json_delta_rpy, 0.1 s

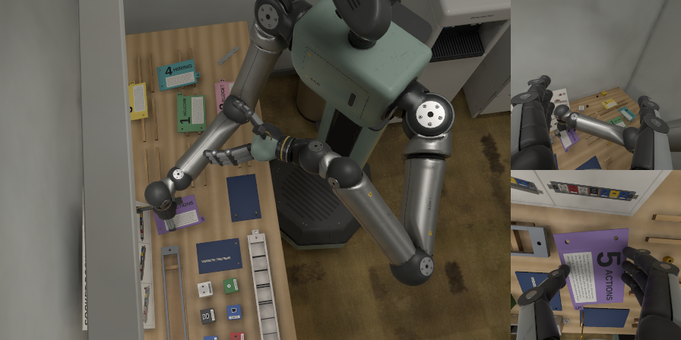R 616 -226 81, 0 -2 -100, -52 -85 1, 79, tips 0 -49 145, 23 48 147, 0 48 147, -23 48 147. L 423 -107 622, 31 -92 -24, -94 -33 4, 126, tips 0 76 145, 23 -74 147, 0 -74 147, -23 -74 147. Base. Camera 744 288 1758, -24 -23 -94, -67 74 -1

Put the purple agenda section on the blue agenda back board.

{"right": {"position": {"x": -2.5, "y": 1.7, "z": 0.4}, "rotation": {"roll": 0.0, "pitch": 0.0, "yaw": 1.0}, "grip": 0.51}}
